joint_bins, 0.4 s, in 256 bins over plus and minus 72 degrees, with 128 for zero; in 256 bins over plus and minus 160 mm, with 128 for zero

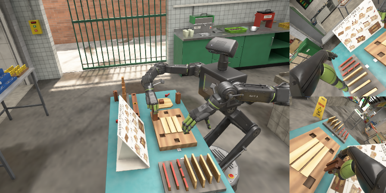R joints 92 33 -85 85 111 -65 -33, 511 -49 156, 0 0 -100, 14 99 0, 22, tips 15 29 124, 23 66 125, 6 66 125, -10 42 56, -22 41 51. L joints -19 118 33 92 119 -63 -4, 481 382 313, 0 0 -100, -94 34 0, 96, tips 15 12 123, 21 -106 124, 4 -106 125, -13 -107 122, -28 -104 102. Torso joints 346. Base. Camera 938 972 903, -29 -82 -49, -93 36 -6

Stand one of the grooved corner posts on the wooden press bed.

133 104 121 118 119 139 151 20 128 128 128 128 128 128 128 128 128 128 128 128 128 128 128 128 128 128 128 128 128 128 255 128 128 128 128 128 128 128 128 128 128 128 128 128 128 128 126 128 128 128
